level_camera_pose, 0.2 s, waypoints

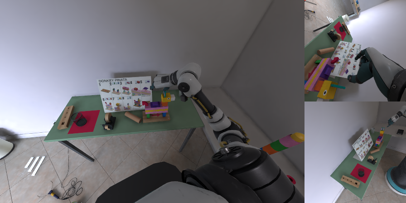R 35 385 471, -11 83 55, -99 -12 -2, 40, tips 15 9 124, 16 84 125, 7 44 74, -10 40 66, -21 39 60. Base. Head -25 46. Camera 769, 0 72 69, 100 0 0
R509596368489583555401488498040t500500500i500500500m500500500r500500500l500500500 B500500500 E500500

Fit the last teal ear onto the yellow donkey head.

done
